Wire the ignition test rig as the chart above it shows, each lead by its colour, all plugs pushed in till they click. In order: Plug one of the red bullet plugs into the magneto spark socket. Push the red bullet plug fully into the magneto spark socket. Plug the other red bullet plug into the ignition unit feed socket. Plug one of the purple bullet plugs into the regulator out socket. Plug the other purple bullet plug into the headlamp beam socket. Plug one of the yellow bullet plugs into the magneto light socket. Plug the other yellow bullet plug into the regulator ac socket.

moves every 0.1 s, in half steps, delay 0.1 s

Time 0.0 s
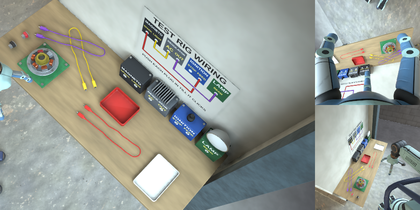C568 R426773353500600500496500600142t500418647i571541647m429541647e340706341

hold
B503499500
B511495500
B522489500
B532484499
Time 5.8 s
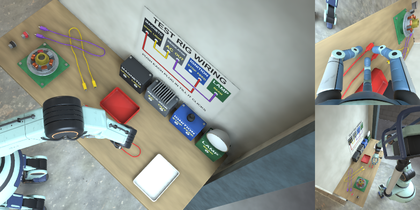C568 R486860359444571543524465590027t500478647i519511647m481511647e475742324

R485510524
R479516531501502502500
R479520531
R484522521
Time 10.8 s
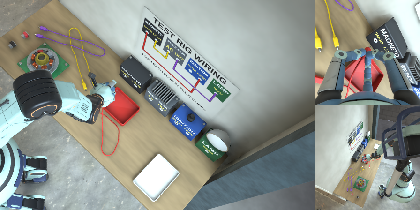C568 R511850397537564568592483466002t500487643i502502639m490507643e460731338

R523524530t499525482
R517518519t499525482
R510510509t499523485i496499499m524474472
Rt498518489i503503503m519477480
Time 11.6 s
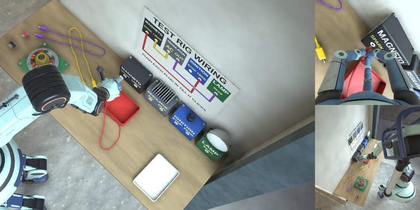C568 R516855403540564566591484461005t500487643i505504642m491507643e463735342

R504506505510508492500t499509496i500498499m509485491
R506506506511510490500t499512494i498498498m513483488
R506504506507508491500t499516491i497498498m516481484
R506504504504504494500t499518489i494498496m518480482
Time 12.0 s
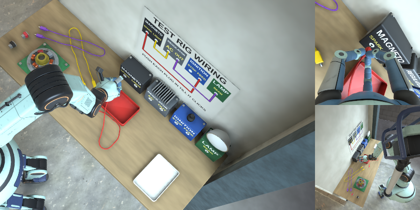C568 R517856404546558567588482456004t500486644i504502640m490507643e465737344

R508508504t499518489i494498497
R508508504t499518489m518479482
R505508502t499517490i496499498
R505506502t499518490
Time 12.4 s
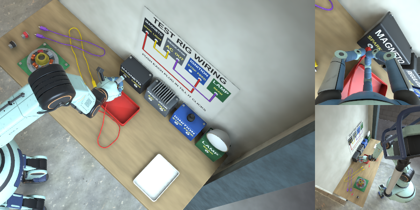C568 R518857404548556567587481454003t500486644i503502640m490507643e466739345

R506502506t499518489
R507500508t499519488i495499497m520478479
Rt499522486i492497495m523476476
Rt499524484i489496493m526475472
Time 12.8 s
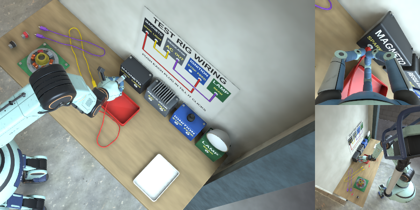C568 R519857405548556567587481454003t500486644i503502639m490507643e467740345

Rt499525482i488495492m527475470
Rt499525482
R506500506t499525483i488496493m527474470
R510498511t499524484i489496493m526474471
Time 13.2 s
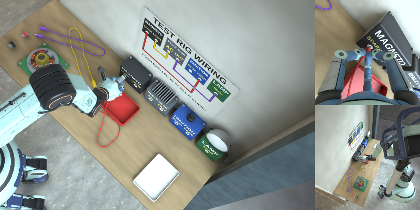C568 R519857405548556567587481454002t500487643i502502639m490507643e467740346

R512498515t499524484m525474472
R514500516t499524484i490497494
R512502515t499524483
Rt500522486i482489483m528483476
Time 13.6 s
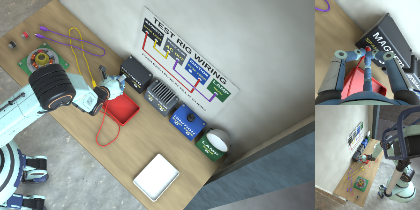C568 R521857407548556567587481454002t500487643i502502639m490507643e467740346

hold
hold
R501500502
R496500495
R494502496i484491486
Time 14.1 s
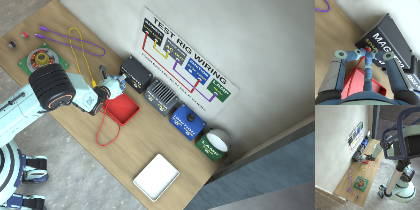C568 R520857407548556567587481454000t500487643i500500637m493509643e466740346

Rt500519489i488493490m519481481
Rt500516490i491495493m515483485
Rt500516492i497498500m512485488
Rt500487506i525514520m489500509
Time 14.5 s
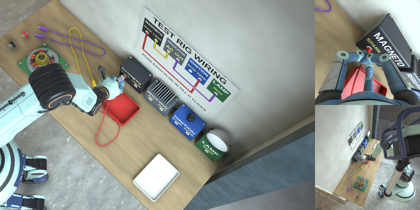C568 R519857406548556567587481454001t500494640i488493626m503505638e466740346

Rt500487506
Rm491499507
Rt500492502m497495502
Rt500447501i506507504m499494501
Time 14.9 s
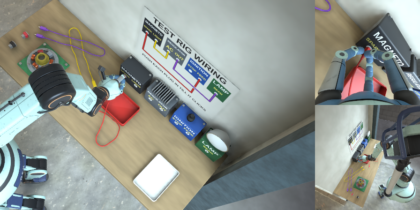C568 R520857406548556567587481454007t500482646i507501642m497508645e466740346

R501502502501500502500t500456501i489495496m507490495
Rt500511491i468483482m521483483
Rt500549484i459477467m530478469
Rt500545484i460481465m531482468
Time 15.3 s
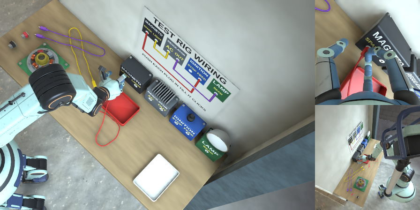C568 R520857406548556568587482454025t500448649i509501645m499500644e466740345

Rt500517492i462488467m530489471
Rt500503499i467493474m525493478
Rt500497501i473497482m519496485
Rt500491503i480500489m512500492
Rt500485504i489505496m504505498
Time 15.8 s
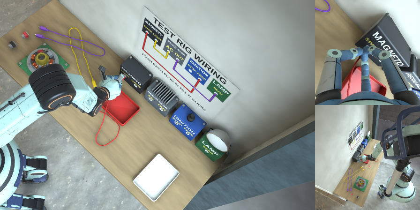C568 R520856406548556568587482454012t500479641i508491644m499491641e466740345

Rt500485504i493506499m500507501
Rt500503499i479497486m513498490
Rt500521492i468488471m524490476
Rt500525490i467486466m526487472
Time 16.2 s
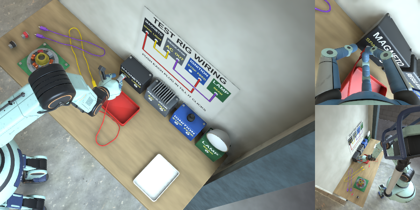C568 R520857406548556568587482454016t500466645i508496645m498495641e466740345

Rt500514494i468490469m525491475
Rt500505498i474495478m521495482
Rt500499501i480499486m514499489
Rt500492503i487502493m508502496
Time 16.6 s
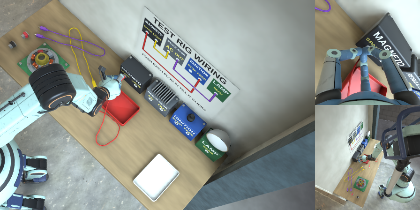C568 R520857406548556568587482454013t500479640i507489641m498490638e466740345

Rt500486505i494506500m501506502
Rt500486504i497508502m498508504
Rt500504499i484499490m511500494
Rt500521491i472489474m522492480
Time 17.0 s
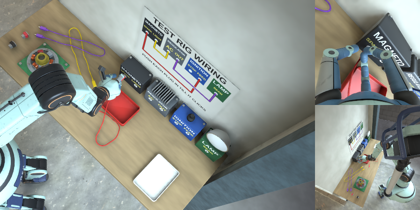C568 R519857406548556568587482454018t500465645i508496644m497493639e466740345

Rt500524489i470487469m525490475
Rt500514494i471490473m524493478
Rt500504499i477495482m518497486
Rt500498501i483498490m513501493
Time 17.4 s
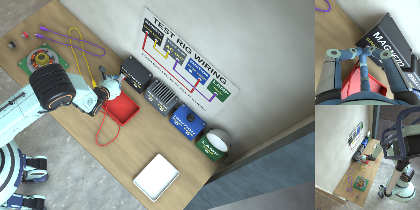C568 R520857406548556568587482454013t500478640i506491640m497489637e466740345

Rt500492503i490502496m506504499
Rt500486504i497506502m499508504
Rt500485504i501508504m496510507
Rt500503499i487497492m509502496
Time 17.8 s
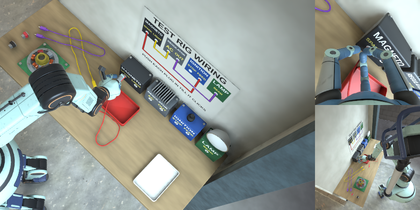C568 R520857406548556568587482454017t500470644i507495642m497490638e466740345

Rt500521492i475487476m520494483
Rt500527489i471484468m524490475
Rt500516493i475485472m520496482
Rt500501500i487491488m501504505
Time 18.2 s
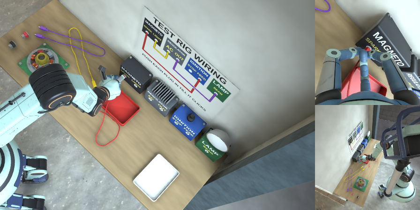C568 R520857406548556568587482454015t500482639i495494635m512483623e466740345

Rt500493504i497496500m489510520
Ri498497502m489511521
Rt500474508i520509516m475521528
Rt500455505i518506514m478520524
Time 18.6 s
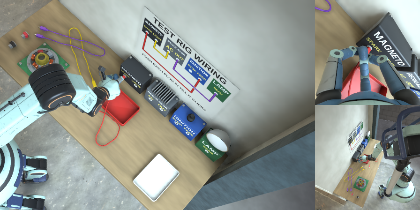C568 R519857406548556568587482454025t500479641i487494633m518480622e466740345

Rt500460503i517504513m480518521
Ri515501511m485517516
Rt500491499i514501506m487515510
Rt500495500
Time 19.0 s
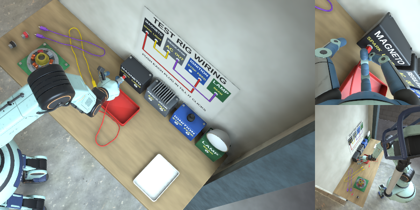C568 R519857405548556567587482454042t500435647i492501641m506487637e466739345

Rt500501502i505496501m496510505
Rt500517502i492488490m509502494
Rt500534499i482482477m518496483
Rt500534495i481482475m518497482
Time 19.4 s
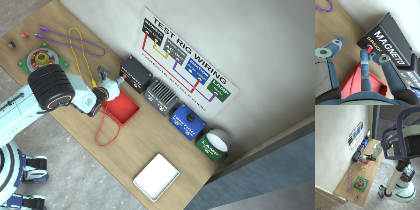C568 R519857405548556567587482454041t500437649i493501640m507487635e466739345

Ri480484478m513499492
Rt500503499i491492492m499506510
Rt500508496i493493495m496508514
Rt500509496i492492492m498508509
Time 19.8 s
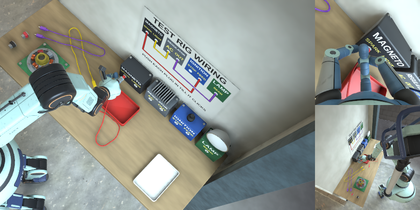C568 R520857406548556568587482454038t500469645i483492631m523478619e466740346

Rt500509496i490491489m501506503
Rt500503499i489490487m503506501
Rt500501500i488490486m503506501
Rt500501500i488490485m503506502
